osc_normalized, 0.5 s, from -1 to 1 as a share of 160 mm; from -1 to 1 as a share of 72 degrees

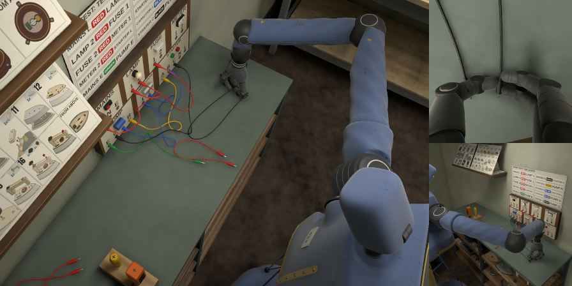R 585 -720 1, 1 0 -100, 87 -50 1, 4, tips 0 -16 157, 15 10 159, -15 13 159. Base. Camera 353 367 1489, 12 -47 -87, -92 -37 7

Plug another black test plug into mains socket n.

[0.000, 0.004, 0.088, 0.000, 0.000, 0.000, 1.00, 0.000, 0.009, -0.004, 0.000, -0.009, -0.003, 0.000, -0.013, -0.001, 0.000, 0.000, 0.000]
